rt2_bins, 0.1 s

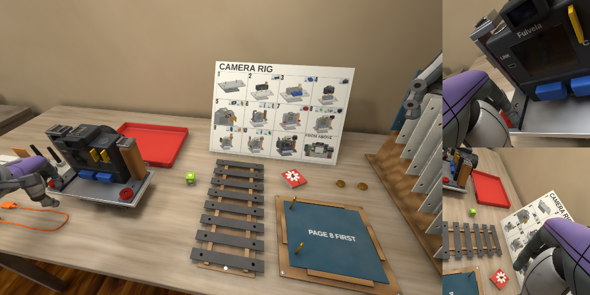R 388 -272 320, 0 0 -100, 76 64 0, 22, tips 15 21 124, 15 72 125, 6 43 74, -10 40 66. L 452 383 85, 12 5 -99, -91 -38 -13, 22, tips 15 -19 124, 17 -68 124, 6 -44 74, -10 -40 66. Base. Head 0 40. Camera 189 0 439, 77 0 -64, 0 -100 0

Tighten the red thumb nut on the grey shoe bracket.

0 128 128 128 128 128 128 197 128 128 128 128 128 128 128 128 128 128 128 128 128 133 128 128 128 128 200 128 128 128 128 128 128 128 128 128 128 128 128 128 128 128 128 128
